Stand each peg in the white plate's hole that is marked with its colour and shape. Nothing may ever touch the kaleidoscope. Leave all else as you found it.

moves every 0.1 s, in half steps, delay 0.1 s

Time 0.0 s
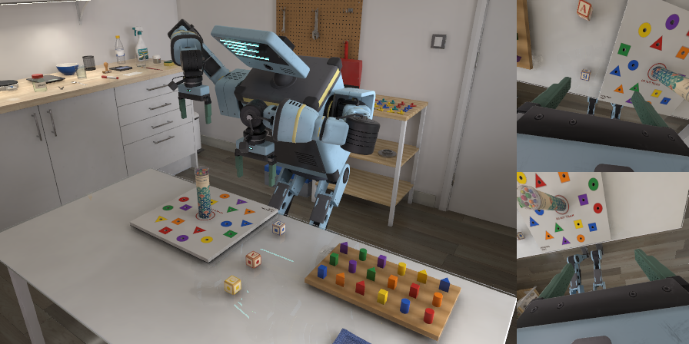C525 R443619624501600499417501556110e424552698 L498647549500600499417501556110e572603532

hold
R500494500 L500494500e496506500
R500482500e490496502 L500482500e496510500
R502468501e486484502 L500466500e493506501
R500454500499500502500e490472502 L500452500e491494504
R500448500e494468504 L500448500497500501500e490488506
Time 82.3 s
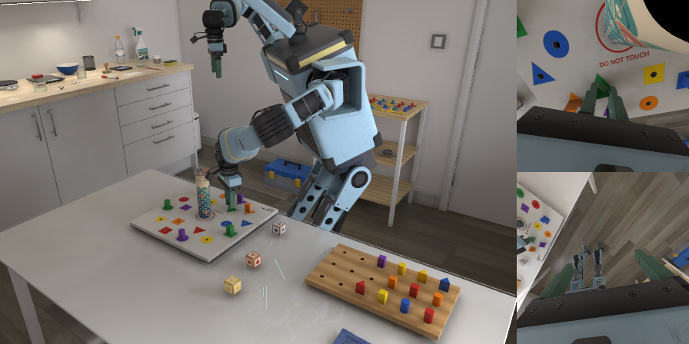C525 R457592692500600499475501597110e491527761 L475689585500600500456500590027e511594528

hold
hold
hold
L500478500
L502456496
L512438486
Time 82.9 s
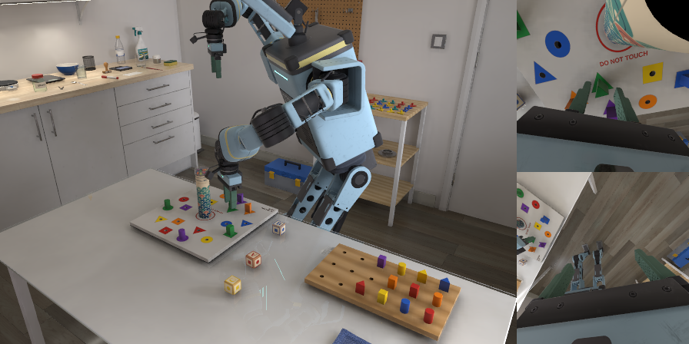C525 R457592692500600499475501597110e491527761 L475686585500600500456500590042e511594528

L526432470e544458466
L541434449e566456457
L555448431501502498500
L564468420
L569486416
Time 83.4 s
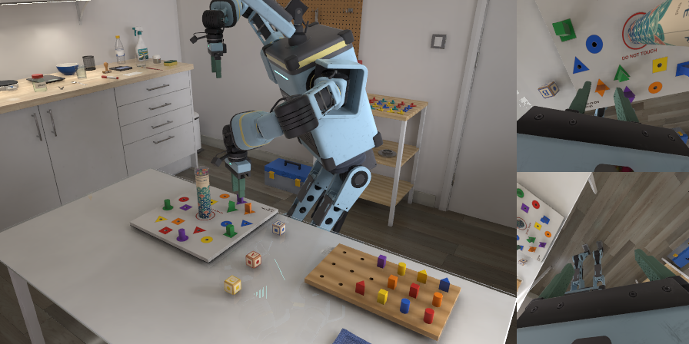C525 R457592692500600499475501597110e491527762 L485670572500600500456500590042e526584518

L570496414500502500500
L570500414
L572500415
L570500414
L568502413500500500500
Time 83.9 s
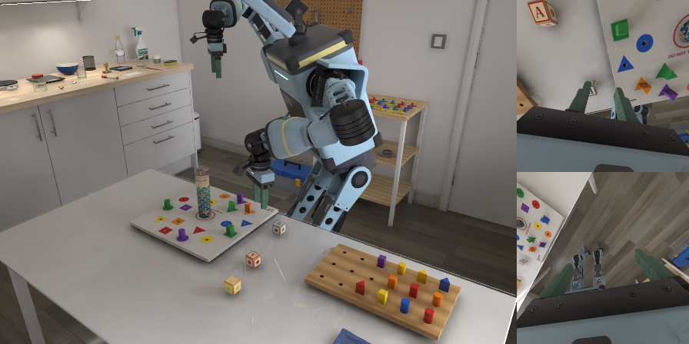C525 R457592692500600499475501597110e491527762 L504669549500600500457500590042e561586510

L571502412500502500500
L571502412
L568500413
L570500414e589510536
L568500413500502500500e580510538
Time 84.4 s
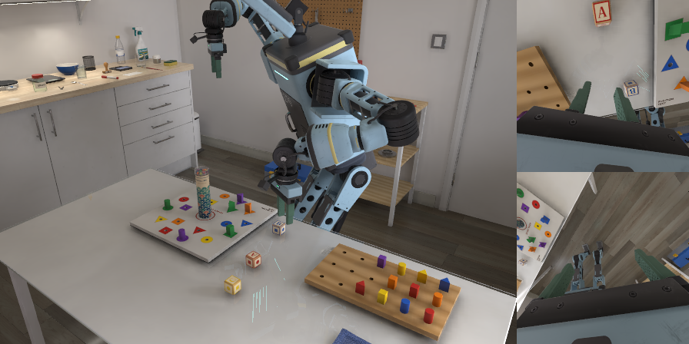C525 R457592692500600499475501597110e491527762 L523669525500600500458500591042e593589516

L568502413e567506536
L569502411e555500532
L570502414e544502529
L568500413499502502500e535500524
Re499504502 L567500415e528502521
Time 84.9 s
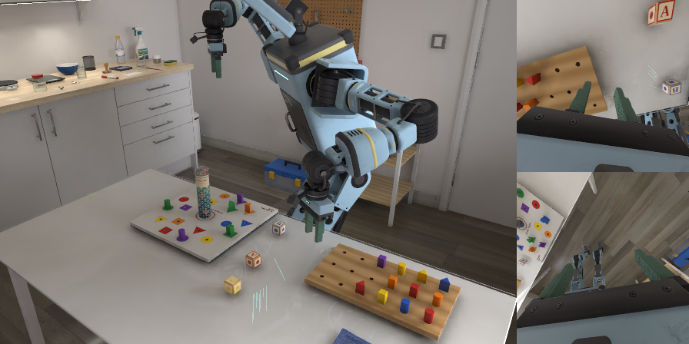C525 R457592692500600499475501597110e491527761 L542669502500600501459499591042e610591526

L568500413e516498513
L571502412498500499500e513504511
L565502414e504506504
L561514423
L554524433
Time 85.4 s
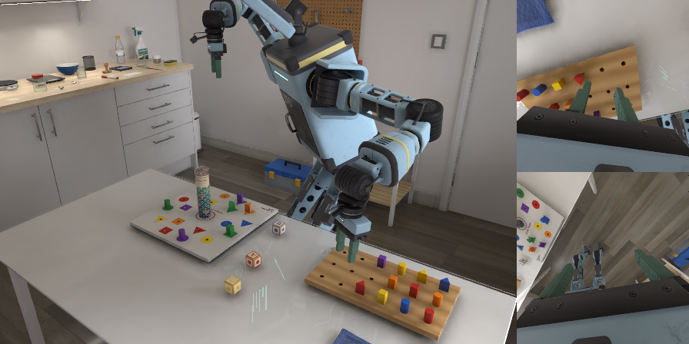C525 R457592692500600499475501597110e491528762 L560670479500600501460499592042e614592529

L538534450
L524538465
L512534481
L505526494
hold
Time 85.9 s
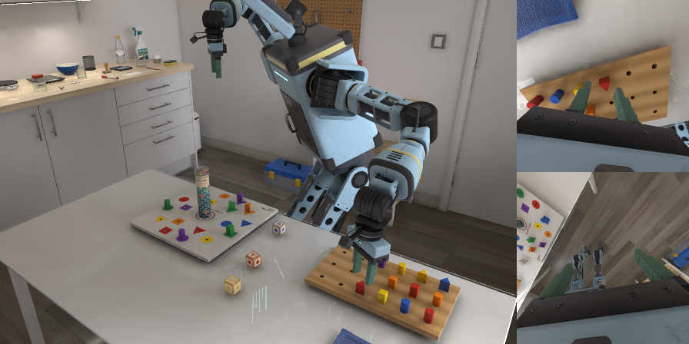C525 R457592692500600499475501597110e491528762 L568678469500600501460499592042e610593526

hold
L499500502
hold
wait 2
L503514504500502500500
L505528507500504500500
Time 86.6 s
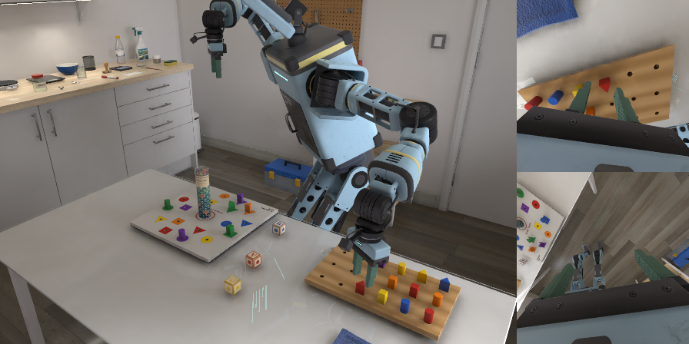C525 R457592692500600499475501597110e491528762 L568679469500600501460500592042e610593526

L504534506e500512500
L499532502497502501500
L498526499
L500518500500500500500
hold
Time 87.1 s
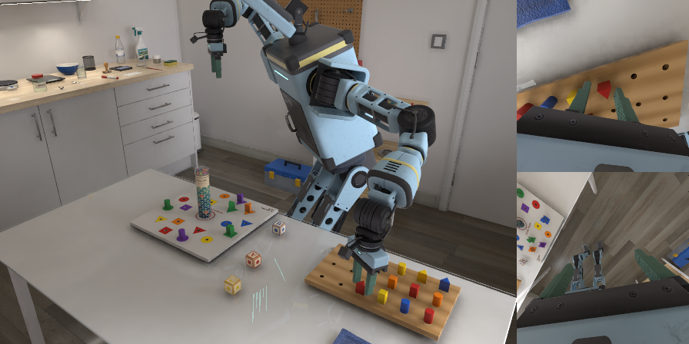C525 R457592692500600499475501597110e490528762 L569687470500600500462500593042e609595525

L500502500
hold
L502500501500500500460
L500500500500500500460
L500500500500500500463
